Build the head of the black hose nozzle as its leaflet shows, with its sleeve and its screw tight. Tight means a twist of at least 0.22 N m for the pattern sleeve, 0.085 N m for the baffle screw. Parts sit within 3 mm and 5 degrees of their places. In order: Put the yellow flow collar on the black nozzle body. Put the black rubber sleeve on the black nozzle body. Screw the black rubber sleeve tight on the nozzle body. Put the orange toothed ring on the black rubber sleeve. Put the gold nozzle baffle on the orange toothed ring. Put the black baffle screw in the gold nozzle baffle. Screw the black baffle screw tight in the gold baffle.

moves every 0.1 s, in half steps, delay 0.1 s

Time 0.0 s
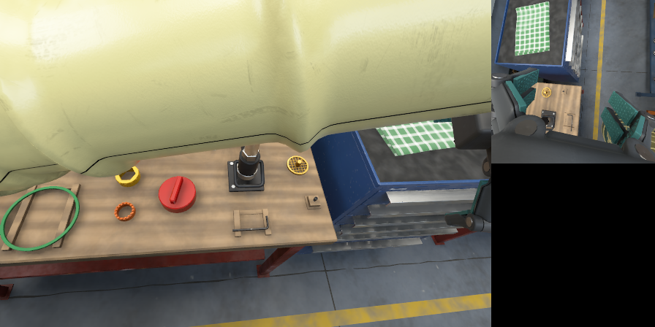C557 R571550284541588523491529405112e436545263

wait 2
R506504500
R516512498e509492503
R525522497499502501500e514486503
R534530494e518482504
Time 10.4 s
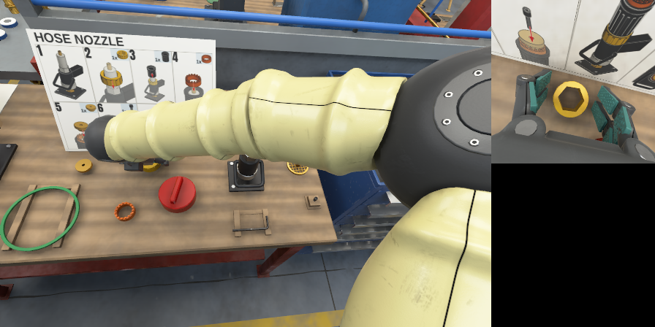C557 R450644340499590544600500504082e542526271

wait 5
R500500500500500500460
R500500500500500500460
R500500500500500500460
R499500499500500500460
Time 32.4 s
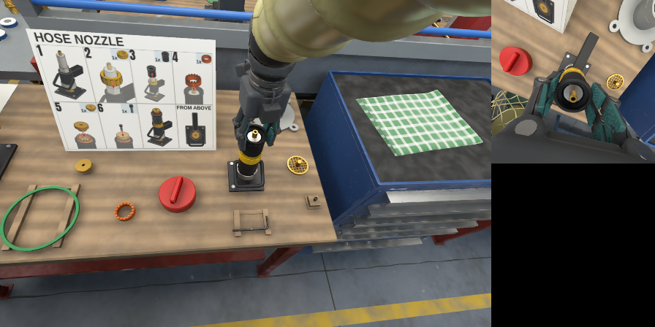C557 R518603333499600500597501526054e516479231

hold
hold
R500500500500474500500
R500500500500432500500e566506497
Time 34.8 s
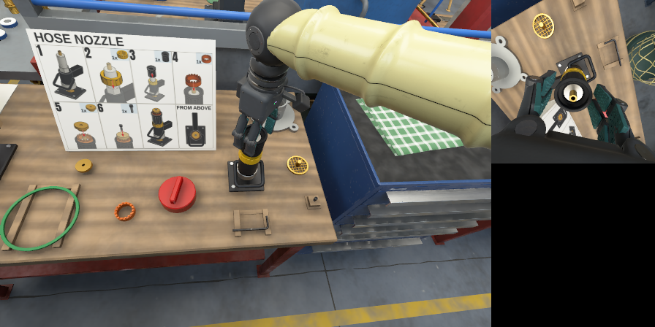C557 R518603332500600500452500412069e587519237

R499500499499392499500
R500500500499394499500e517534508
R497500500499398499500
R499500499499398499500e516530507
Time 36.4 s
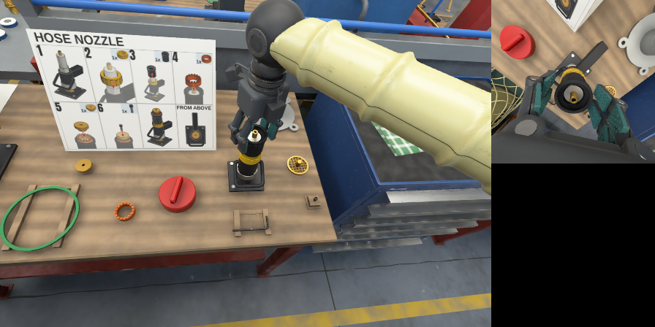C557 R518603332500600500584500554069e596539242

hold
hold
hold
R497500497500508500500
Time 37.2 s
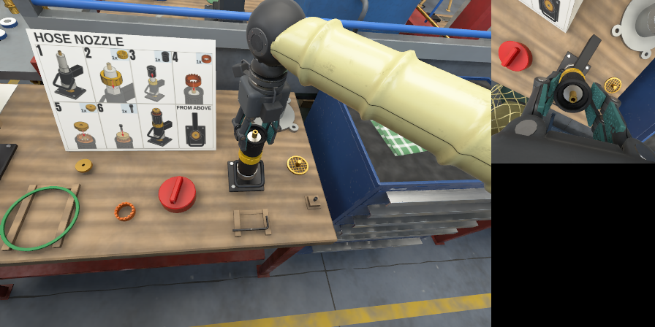C557 R518603333500600500597500526055e596537242

R497500497501604501500
R497500497501604501500e491480494
R497500497501606501500
R496500499501606501500
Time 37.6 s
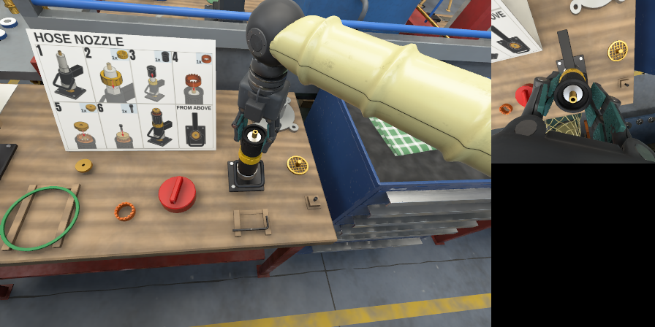C557 R518603333500600500587499450055e594532241

R496500499503604503500e490476493
R496500499503604503500
R496500499503606503500e489474492
R496500499504608501500
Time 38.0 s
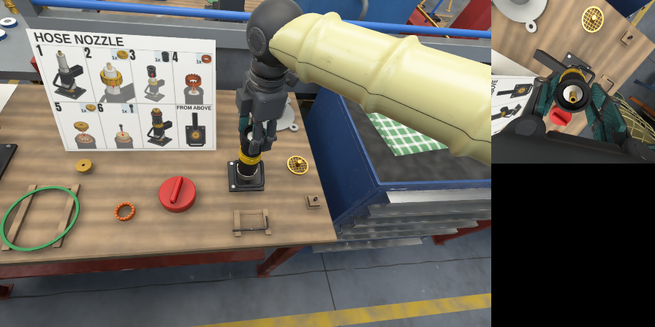C557 R518603332500600499526499403055e591526239

R496500499503610500500e481466490
R497500500503610500500
R497500500503608500500e474460489
R497500500503610500500
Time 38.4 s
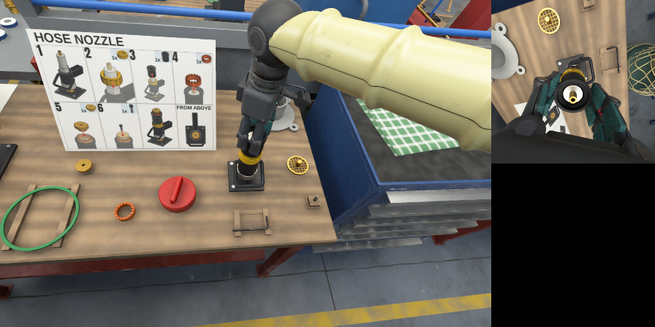C557 R518603332499600499447499415055e587519238

R497500500501610499500e464454488
R497500500501608499500
R497500500501608499500e456450491
R497500500501610499500
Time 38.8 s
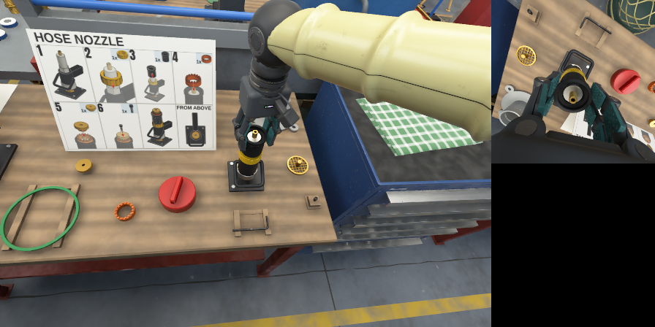C557 R518604332499600499402499481055e579510235

R499500499501610499500e445450491
R499500499501608499500
R500500500500608500500e436450491
R499500499500608500500
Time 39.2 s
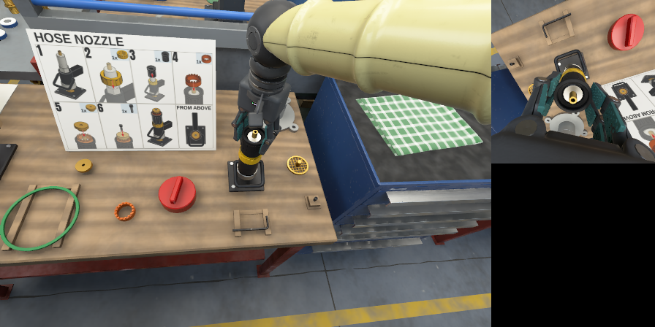C557 R518604332499600500420500560055e568499233

R499500499501608499500e426454493
R499500499501608499500
R499500499503608500500e415458493
R500500497501608499500
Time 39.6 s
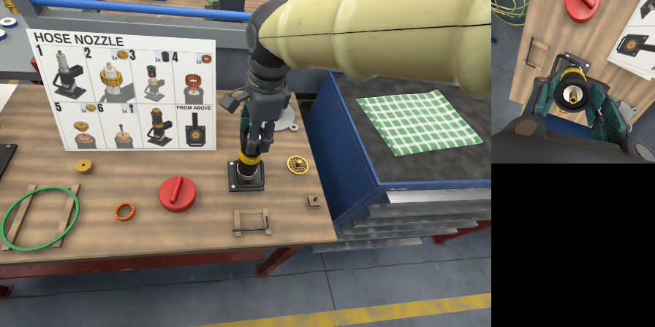C557 R518604332499600499489501599055e552489232

R500500497501608499500e408466495
R500500497501608499500
R500500497501608499500e401474499
R500500497501608499500
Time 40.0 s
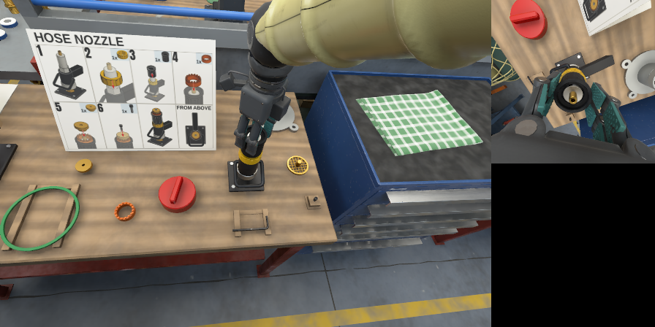C557 R518604333499600500565501576055e533482231

R500500497500584497500e421488501
R500500497500540497500
hold
hold
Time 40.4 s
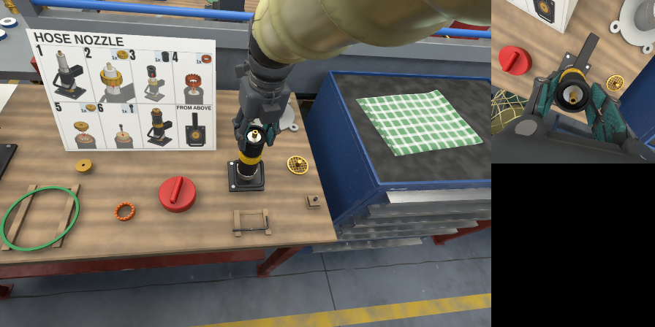C557 R518604333499600500596501526055e519480232

R500498497500500497514
hold
hold
R499500499
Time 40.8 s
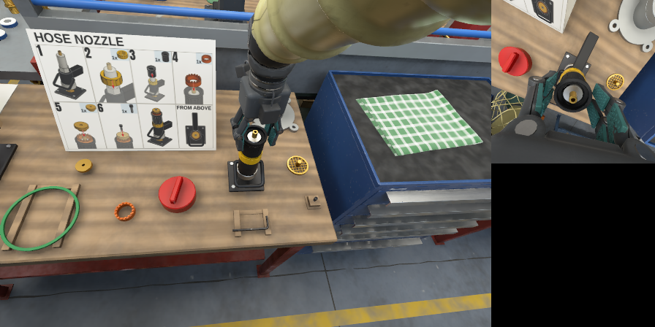C557 R518604333500600500597500526069e518479232

R499500499500490500500
R499500499500452500500
R500500500499414499500e576510499
R500500500499396499500
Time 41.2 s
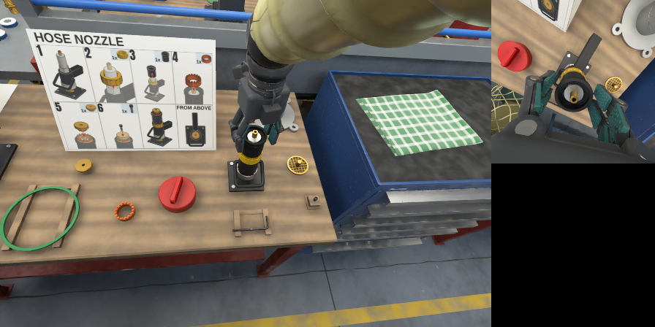C557 R518604332500600500591500540069e521480231

R501500501500392500500e598524500
R499500499497392500500
R499498499499392499500e592534503
R499500501500392500500
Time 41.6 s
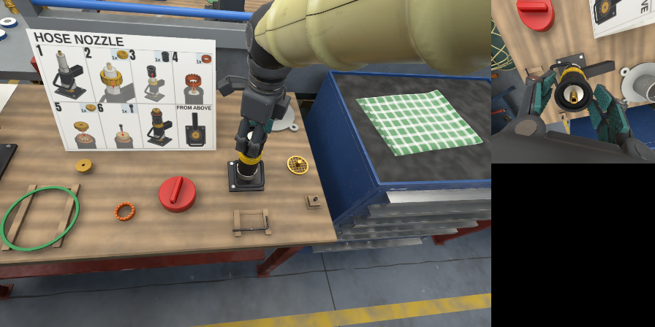C557 R518604332500600500534500594069e541484231

R500500500499392501500e586544506
R500500500499392499500e581546508
R499500499499392499500
R497500500499392499500e568550510
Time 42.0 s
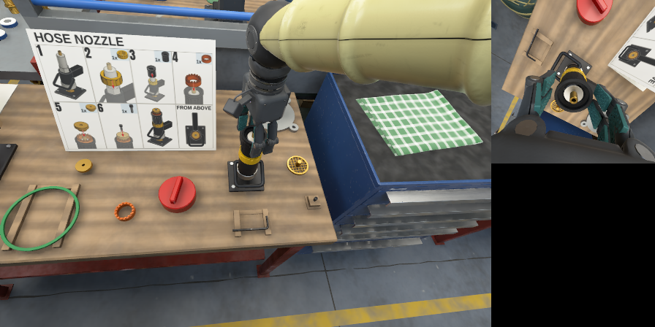C557 R518604332500600500454500589069e560493232

R497500500499392499500
R500500500499392499500e560552510
R500500500500394500500
R499500499499392501500e548550510
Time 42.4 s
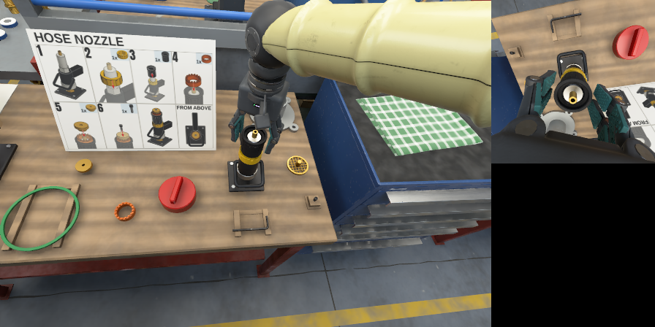C557 R518604332500600500403500526069e574504234

R496500499499392499500e543550511
R497500500499392499500
R499500499499392499500e533544509
R499498499499392499500
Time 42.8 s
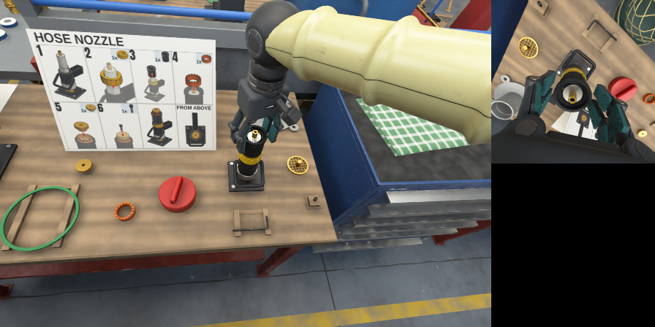C557 R518604332500600500415500447069e583514237

R499500499499392499500e527540509
R497500500500392500500
R500502500500392500500e523538508
R500500500499394499500
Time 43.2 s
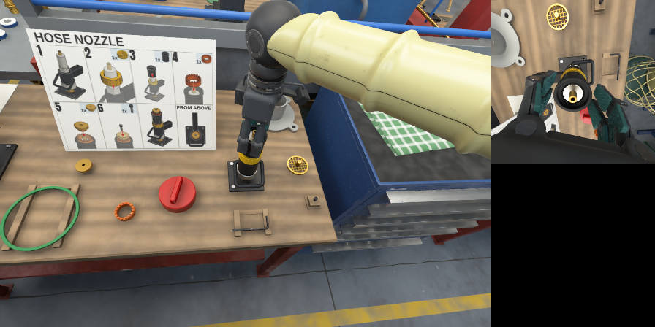C557 R518604332500600500481500402069e589523238

R497500500499396499500e514530508
R497498500499398499500
R499500499500396500500e516530507
R499498499500396500500
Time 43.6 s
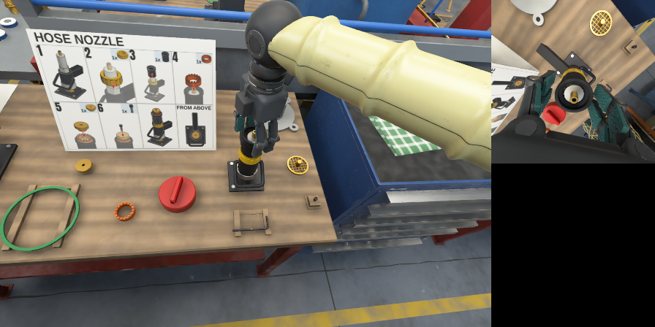C557 R518604333500600500557500418069e592530240

R499500499499396499500e511526505
R499500499499398499500
R497500500500398500500
R499498499500398500500e510522504
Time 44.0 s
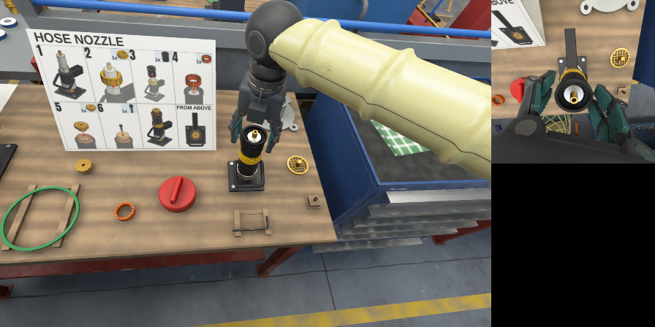C557 R518604332500600500598500482069e595535241

R499498499499398499500
R499500499499420499500
R497500500500462500500
hold
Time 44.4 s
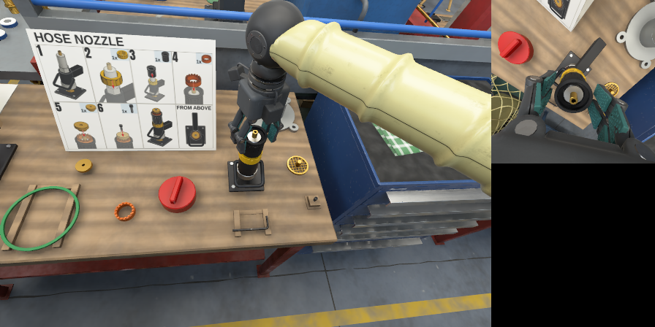C557 R518604332500600499586500551069e596539242

R499498499500500500500
hold
R500500500500500500480
hold
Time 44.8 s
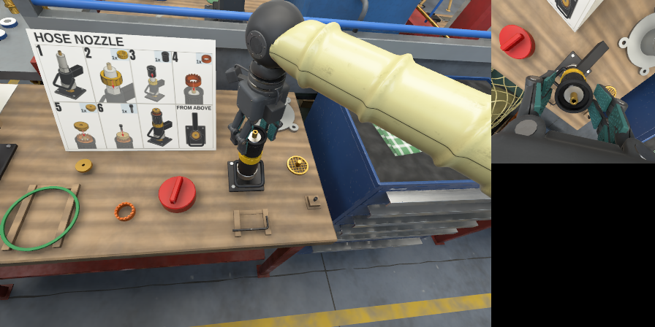C557 R518604332500600500584500555069e596539242

hold
hold
R497500497500524500500e500502500
R497500497500566500500
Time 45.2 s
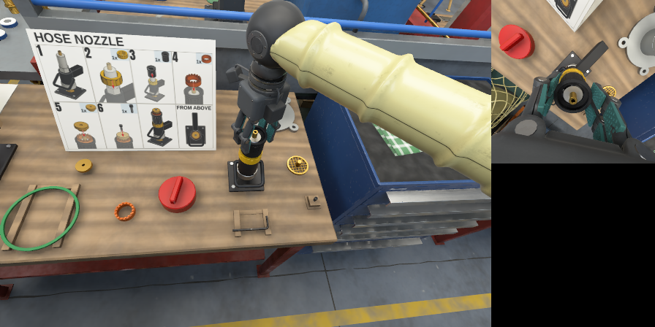C557 R518604333500600500585500553055e597539242

R497500497501594501500e496486496
R497500497501602501500
R497500497501604501500
R497500497501604501500e493480496
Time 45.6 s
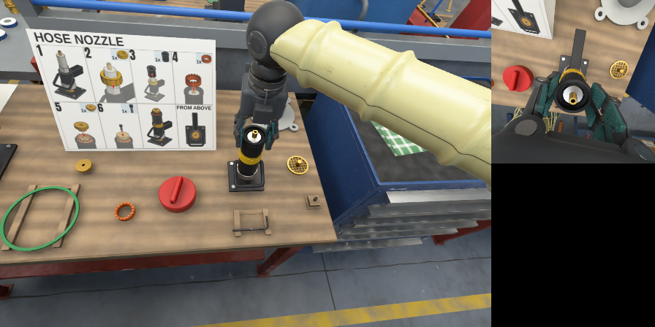C557 R518604333500600500599500487055e595536242

R497500497501604501500
R497500497501604501500e491480494
R497500497501604501500
R496500499503604503500
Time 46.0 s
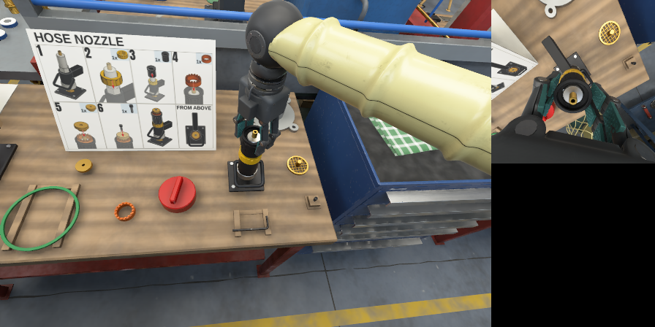C557 R518604333501600499561499421055e593531241

R496500499503606503500e489474492
R496500499504606501500
R496500499504608501500e486468489
R496500499503610500500
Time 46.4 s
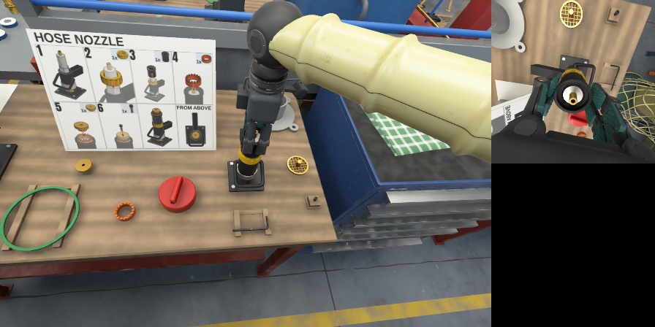C557 R518604332500600499486499401055e590525239

R496500499503608500500e479464490
R497500500504608499500
R497500500504608499500e470458491
R497500500503610497500
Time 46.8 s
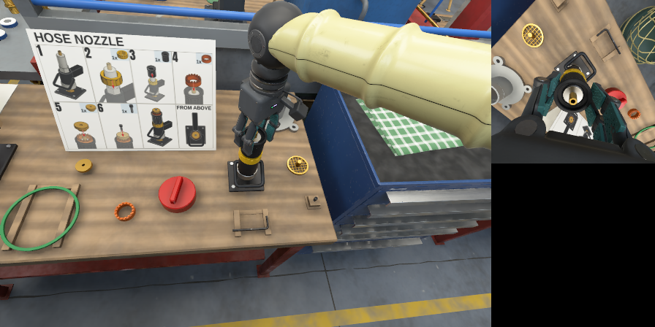C557 R518604332499600499418499443055e585517237

R497498500501610499500e460452489
R497498500501608499500
R497498500501606499500e449450490
R497498500501608499500
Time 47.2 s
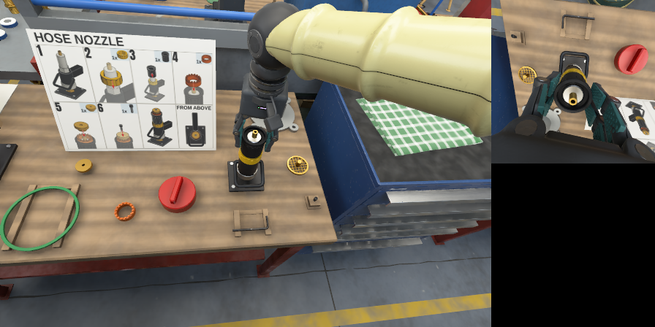C557 R518604332499600500402499521055e577507235

R500498500501608499500e439448491
R500498500501608499500
R500498500501608499500e432450493
R500498500501608499500
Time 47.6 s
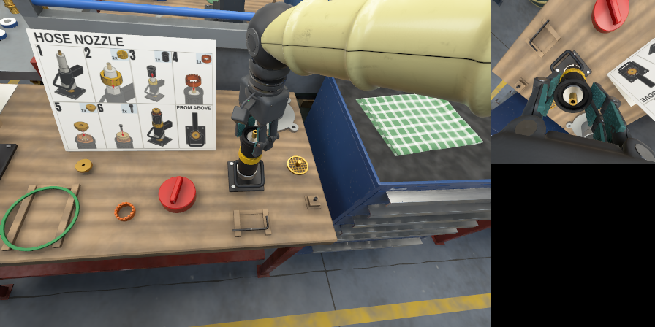C557 R518605332499600500449500586055e564496233

R499498499501608499500e421454493
R499498499501608499500
R500498497503608500500e411462494
R500498497501608499500
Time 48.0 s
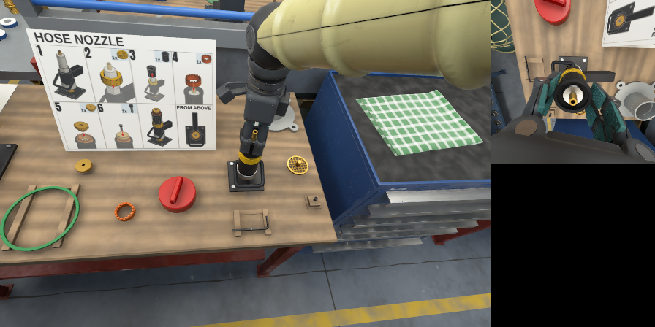C557 R518605333499600499528501596055e548487232

R500498497501608499500e405470497
R500498497501608499500
R500498497501600499500e405482500
R500498497500562497500
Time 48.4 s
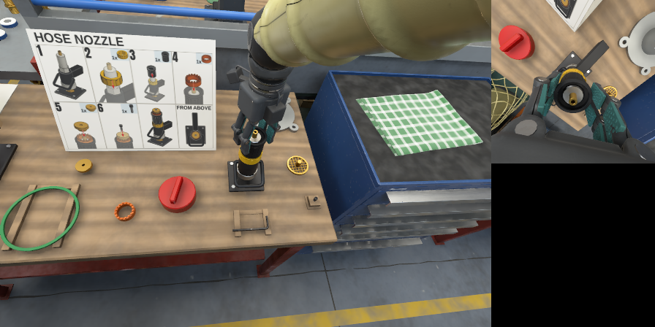C557 R518605333499600500589501545055e528481232

R500498497500522497500
hold
hold
R500498497501504499514
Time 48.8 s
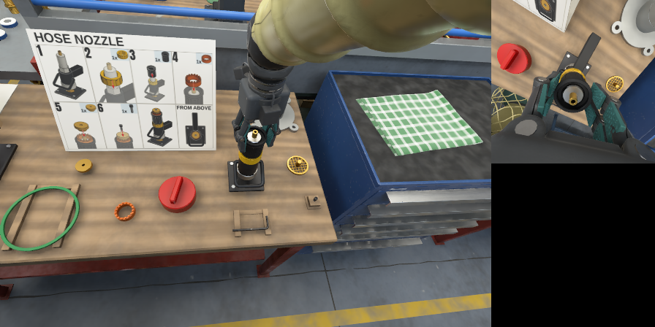C557 R518605333499600500595501530055e521480232

R500498497501504499513
hold
R497500500
R497500500500476500500
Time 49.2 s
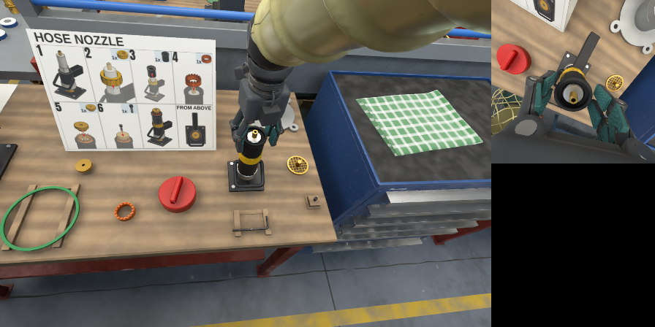C557 R518605332500600500596500528068e520480232

R499500499499432499500e565510499
R501500499499402499500
R503500500499394501500e596524501
R500500500497394500500e596530501
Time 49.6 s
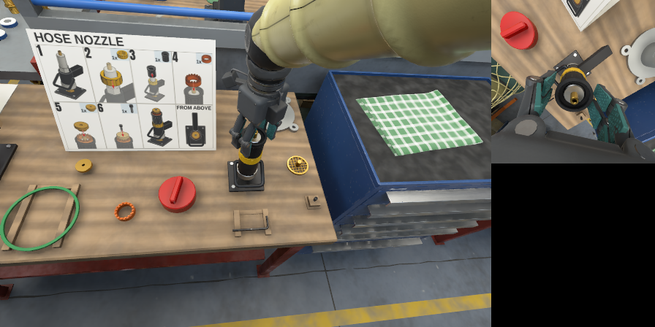C557 R518605332500600500568500574068e531482231

R499500501499392499500
R499500501500392500500e588538504
R499500499500392500500e588542504
R499500499499392499500
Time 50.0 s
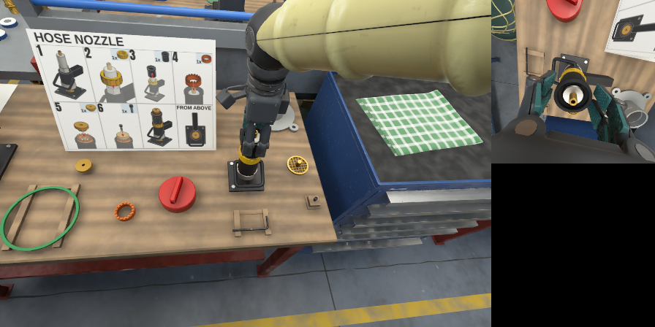C557 R518605332500600500492500600068e551489232

R500500500499394499500e574548510
R497500500499394499500
R500500500499392499500e565552510
R500500500499392499500
